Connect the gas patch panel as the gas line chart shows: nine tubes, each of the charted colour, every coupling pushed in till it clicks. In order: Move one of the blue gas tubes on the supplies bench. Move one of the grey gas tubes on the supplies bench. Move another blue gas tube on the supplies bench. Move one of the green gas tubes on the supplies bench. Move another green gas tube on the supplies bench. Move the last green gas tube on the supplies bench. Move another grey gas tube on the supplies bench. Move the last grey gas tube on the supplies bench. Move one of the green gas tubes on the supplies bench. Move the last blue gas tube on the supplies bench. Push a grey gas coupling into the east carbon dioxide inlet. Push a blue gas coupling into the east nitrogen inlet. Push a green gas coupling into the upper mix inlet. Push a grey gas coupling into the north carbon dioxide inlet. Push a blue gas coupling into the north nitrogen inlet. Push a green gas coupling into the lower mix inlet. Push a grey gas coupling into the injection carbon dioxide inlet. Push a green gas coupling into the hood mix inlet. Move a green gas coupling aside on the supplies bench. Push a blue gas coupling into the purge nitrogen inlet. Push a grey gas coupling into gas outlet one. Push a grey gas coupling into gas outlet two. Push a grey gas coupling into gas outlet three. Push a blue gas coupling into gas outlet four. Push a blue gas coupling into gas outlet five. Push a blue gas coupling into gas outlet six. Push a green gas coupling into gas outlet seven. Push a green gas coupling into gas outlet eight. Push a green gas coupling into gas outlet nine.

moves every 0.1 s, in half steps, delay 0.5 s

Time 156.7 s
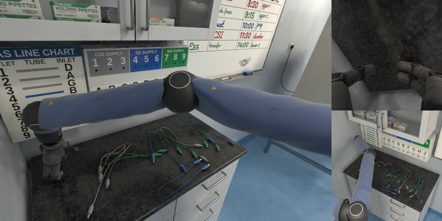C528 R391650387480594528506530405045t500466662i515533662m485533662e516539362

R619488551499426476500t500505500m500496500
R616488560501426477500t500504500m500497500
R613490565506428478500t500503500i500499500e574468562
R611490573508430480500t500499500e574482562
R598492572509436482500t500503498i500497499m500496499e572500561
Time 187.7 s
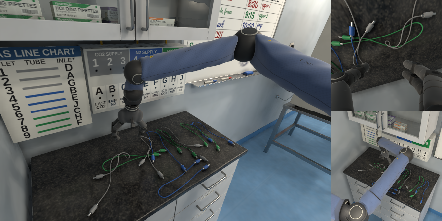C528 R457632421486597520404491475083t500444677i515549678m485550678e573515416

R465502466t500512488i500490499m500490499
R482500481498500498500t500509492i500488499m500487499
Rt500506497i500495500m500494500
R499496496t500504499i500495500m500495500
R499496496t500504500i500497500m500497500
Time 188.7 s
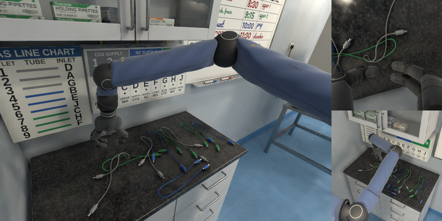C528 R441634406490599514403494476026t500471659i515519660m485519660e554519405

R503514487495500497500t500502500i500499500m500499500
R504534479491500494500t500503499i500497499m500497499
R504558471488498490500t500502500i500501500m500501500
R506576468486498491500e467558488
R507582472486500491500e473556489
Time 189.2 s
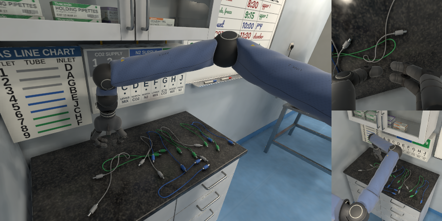C528 R441634405490599514403494476016t500479658i515517660m485517660e554519405

R506576478491500494500
R505560485495500497500
R504544491498500498500
R503528495
R502518498
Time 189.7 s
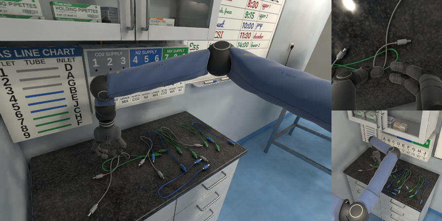C528 R442650399498600503403499476014t500481658i515517660m485518660e549529403

R500506498500500500500
Rm500500501
hold
hold
Rt500500501m500500502
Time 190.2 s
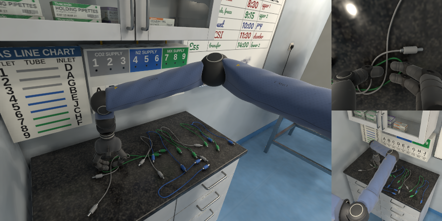C528 R443661397500600500403500476014t500481658i515518660m485518659e547537402

Rt500504500i500496500m500497501
Rt500505500m500496501
Rt500505500i500496501m500496501
Rt500505500i500495500m500495500
Rt500504500i500495500m500495500
R502504498t500504500i500495500m500495500
Rt500504500i500495500m500495500
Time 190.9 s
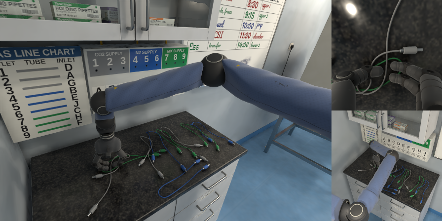C528 R443661397500600500403500476012t500482659i515516660m485516660e546537402

Rt500504500i500495500m500495500
Rt500505500i500495500m500495500
Rt500500499i500495500m500495500
Rt500499499m500495500
Rt500504497i500496497m500497498
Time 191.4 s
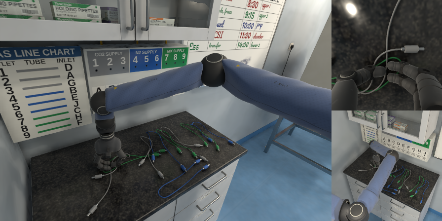C528 R443661397500600500403500476000t500487659i515509660m485511660e546537402

Rt500512493i500492494m500493495
Rt500519488i500487491m500488492
Rt500519488i500486491m500487492
R502500498
R502496498
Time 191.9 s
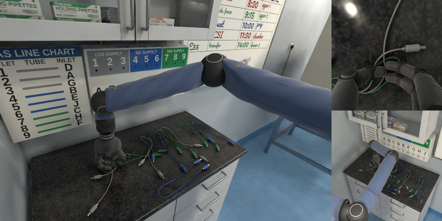C528 R443661397500600500403500476000t500487659i515505661m485506660e546537402

R501484496t500518487i500485491
R500466492500498500500
R501444484504492501500
R500426471509484502500e500452492
R498406451513474505500e499430486
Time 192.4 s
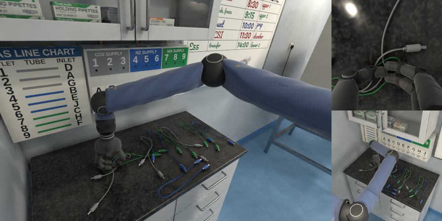C528 R443661397500600500403500476000t500490658i515505660m485505659e546537402

R495392436518464507500m500487492e502416481
R494388424520456508500e506412478
R496392421522454510500e512414479
R498394429521458512500e519418482
R498396441519464514500e524426487
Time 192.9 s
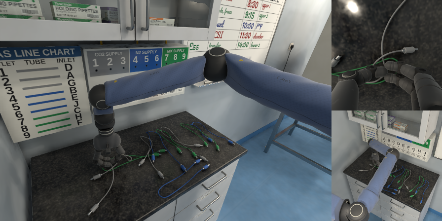C528 R443649394498600504405500468000t500490659i515505660m485505659e548526401

R500412459515474513500e525442493
R500428471512482510500t500518487
R499440478510486508500
R498442480508488509500
R501442484508490509500
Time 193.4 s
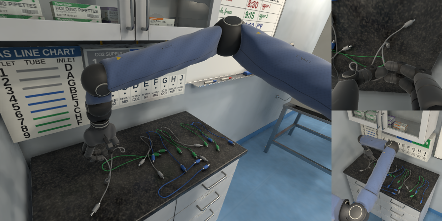C528 R442621376483597519424500435000t500490659i515505660m485505659e553502397

R503440483508490509500t500518487
R503442485508490509500e522470498
R502444487508492511500e522470498
R500444488508492511500i500484490e522474499
R500444490508492509500e523476501
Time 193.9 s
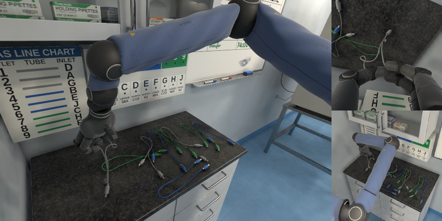C528 R441604370471592525435500424000t500491659i515505660m485505659e559491396

R502446491506494509500e523478501
R502446489506494509500
R502446489508494509500
R500444492508494509500
R500446492506494511500
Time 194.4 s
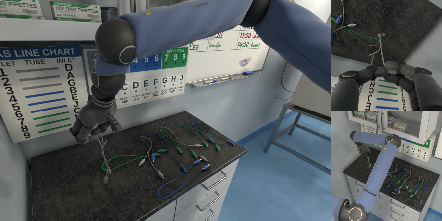C528 R441589367460587529441500419000t500491659i515505660m485505659e565483395

R501448494506496511500e525480501
R503448495506496509500
R502446491506496509500
R503444493506496511500
R501438494508496511500
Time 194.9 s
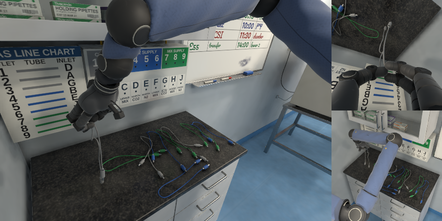C528 R441575366452582531446500416000t500491659i515505660m485505659e572477395

R501438496508496511500e527480501
R501446496506496511500e525482501
R502466498
hold
R499498496
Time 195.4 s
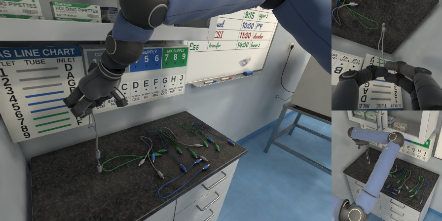C528 R442562365443575533449500414000t500491659i515505660m485505659e578471395

hold
hold
hold
hold
hold
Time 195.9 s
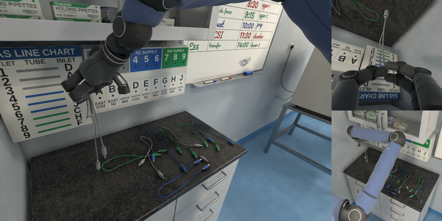C528 R442553365438571534451500413000t500491659i515505660m485505659e582467395

hold
hold
hold
hold
hold
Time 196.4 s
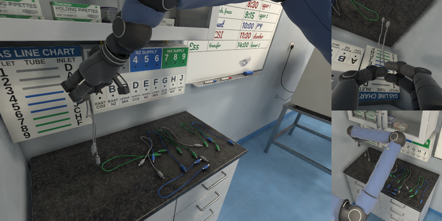C528 R442553365438571534451500413000t500491659i515505660m485505659e582467395

hold
hold
hold
hold
hold
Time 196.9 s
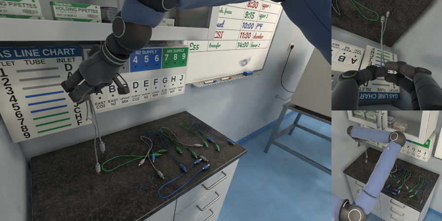C528 R442553365438571534451500413000t500491659i515505660m485505659e582467395

hold
hold
hold
hold
hold
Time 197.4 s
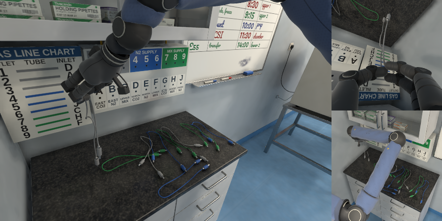C528 R442553365438571534451500413000t500491659i515505660m485505659e582467395

hold
hold
hold
hold
hold
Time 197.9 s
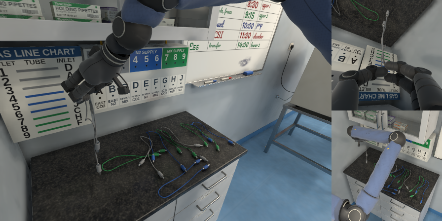C528 R442553365438571534451500413000t500491659i515505660m485505659e582467395

hold
hold
hold
hold
hold
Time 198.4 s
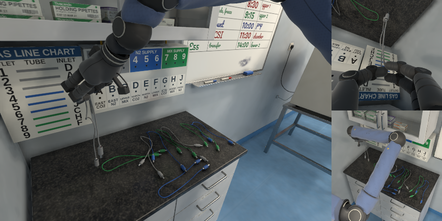C528 R442553365438571534451500413000t500491659i515505660m485505659e582467395

hold
hold
hold
hold
hold
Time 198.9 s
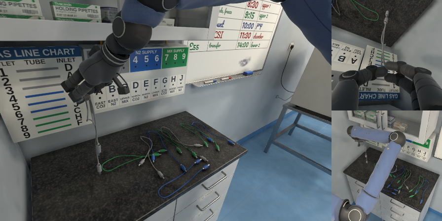C528 R442553365438571534451500413000t500491659i515505660m485505659e582467395

hold
hold
hold
hold
hold
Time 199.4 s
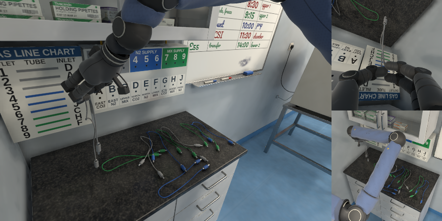C528 R442553365438571534451500413000t500491659i515505660m485505659e582467395

hold
hold
hold
hold
hold
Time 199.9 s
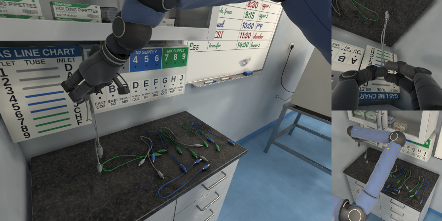C528 R442553365438571534451500413000t500491659i515505660m485505659e582467395

hold
hold
hold
hold
hold
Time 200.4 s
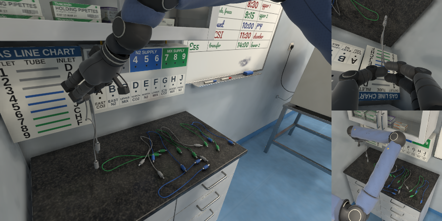C528 R442553365438571534451500413000t500491659i515505660m485505659e582467395

hold
hold
hold
hold
hold
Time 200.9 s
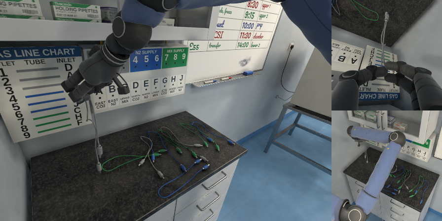C528 R442553365438571534451500413000t500491659i515505660m485505659e582467395

hold
R500498490
R498498482
R496496470502500500500
R494496460
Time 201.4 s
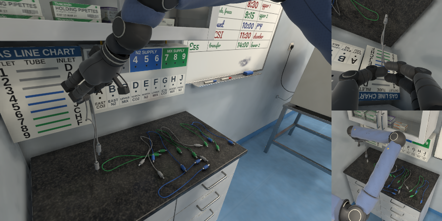C528 R442553365438571534451500413000t500491659i515505660m485505659e582467395

R493498448
R494498442
R493496436e471490469
R491498437e470488465
R491502437e467492468
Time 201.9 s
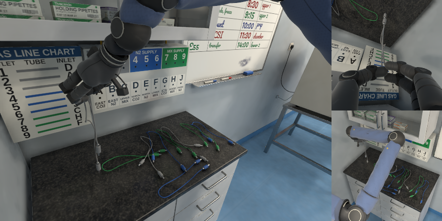C528 R441553361438571535451500413000t500491659i515505660m485505659e579466392

R491506437e463496471
R491514438e463500471
R491520438e461504469
R493522444e464508475
R494524452e467510480
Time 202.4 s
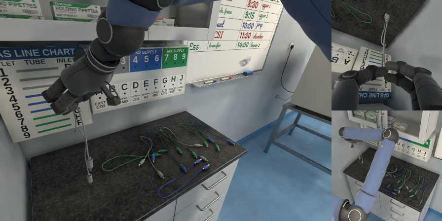C528 R439553347438571535451500413000t500491659i515505660m485505659e571463383

R497530466e471514488
R498536480e477518499
R498548498497498496500e483528516
R497560517496496493500e488540533
R494570540494492491500e499554553
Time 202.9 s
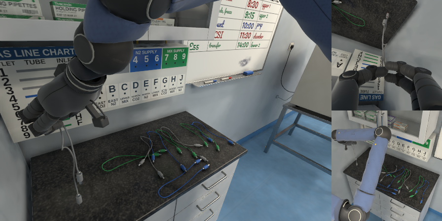C528 R437558332438571535451500413000t500491659i515505660m485505659e562463374

R489580555494488491500e506566568
R483582575494484491500e517574580
R479586588496480491500e524582585
R477584597496478491500e530584586
R476582601496478493500e530582578
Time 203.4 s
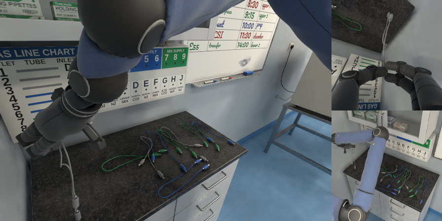C528 R436571332440573533452500412000t500491659i515505660m485505659e558470378

R473578599498476490500e523576565
R471582598500472488500e512572549
R466586591503470485500
R462592585506468480500
R458598572513466475500e436552476
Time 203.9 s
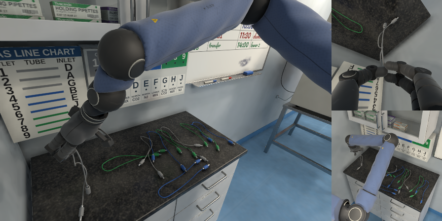C528 R431594353443580520467501406000t500491659i515505660m485505659e563489397

R452602563519466472500e410546449
R449598560523470473500e399550435
R451594567524476477500t500518487e404574442
R453588579525486483500e419590451
R458582586524496489500m500486492e430600459
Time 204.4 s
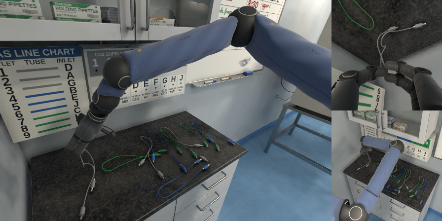C528 R422618377452587509493506400000t500491659i515505660m485505659e558504402

R466570572523502491500e439598460
R474558552521506492500i500485490m500487492e441588453
R482544530517506492500t500509492i500493494m500495495e447572452
R490532518515506493500t500493499i500510498m500510499e457566458
R496514509509504494500t500482500i500519499m500519500e471546469
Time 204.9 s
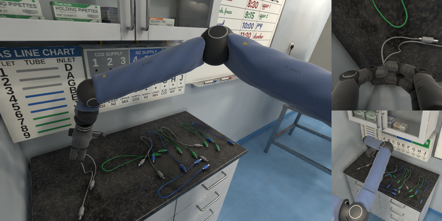C528 R409644396469593517517523404000t500491659i515505660m485505659e536522388

Rt500478503i500522501m500522502
hold
R501498496t500494501i500509501m500507501
Ri500505501
Rt500501499i500504501
